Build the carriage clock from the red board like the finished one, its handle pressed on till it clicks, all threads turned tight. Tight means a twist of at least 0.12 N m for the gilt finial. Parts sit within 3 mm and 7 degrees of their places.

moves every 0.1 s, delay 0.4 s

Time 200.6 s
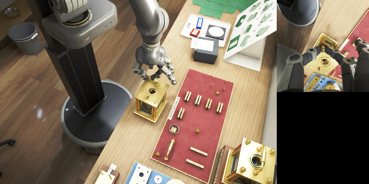C556 R507676391500600500598500480009t500483675i530597675m500515678r470601674e456529424

R500499500500514499500t500499500m500501500r500502499
R500500500500503500500t500498500m500502500
R500500500500494500500t500497500i500501500m500503500
R500500500500475500500t500496500
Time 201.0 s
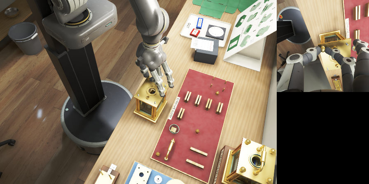C556 R507676391500600500565500424010t500483675i530595676m500516678r470598675e458529427

R500500500500458500500m500502500
R500500500500451500500t500498500i500503498r500503498
R500500500500450500500t500499500i500515491m500502500r500513492
R499500500500450500500t500499500i500517490r500518488
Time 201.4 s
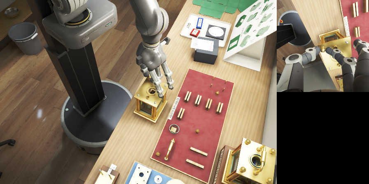C556 R508676391500600500569500428015t500480675i530596675m500518678r470600674e458529427

R500500500500450500500i500516490r500518488
R500500500500450500500i500513491r500512491
R500500500500450500500i500511492r500507494
R500500500500451500500t500499500i500509493r500504497
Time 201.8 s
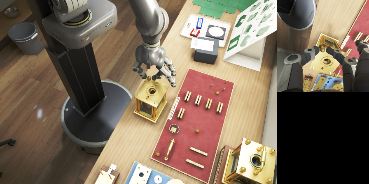C556 R508676392500600500600500494020t500478676i530604671m500520678r470607670e456529424

R500500500500451500500
R500500500500450500500r500502499
R500500499500450500500
R500500499500451500500
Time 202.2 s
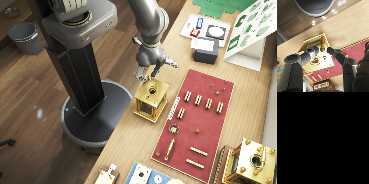C556 R508676392500600500569500573021t500477676i530622659m500521678r470623658e453529419

R500500500500451500500
R500500500500450499500r500502498
R500500500500453499500t500504500m500495500r500502498
R499500500500468500500m500494500
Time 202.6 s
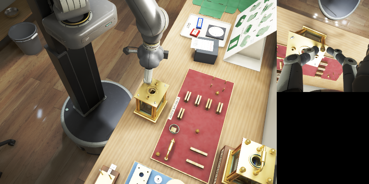C556 R508676391500600500508500600022t500476676i530624657m500521678r470624658e451530416

R500500500500484500500t500504501
R501500501500494500500t500504500m500494499r500502498
Rt500505500m500499499
Rt500501499m500498499
